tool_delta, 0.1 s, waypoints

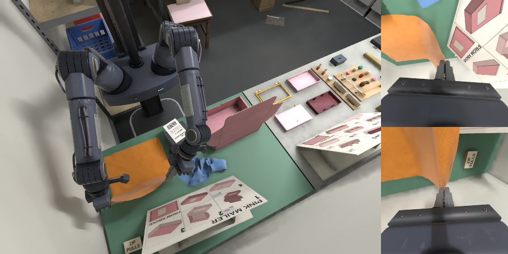R -338 770 69, -13 94 -32, 42 -25 -87, 2. L -104 760 173, -50 74 -45, 42 -24 -87, 2. Base. Camera 1754, -3 89 45, 100 3 0

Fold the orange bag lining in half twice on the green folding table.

R496432479486499503498 L492441488489504509498 B500500500
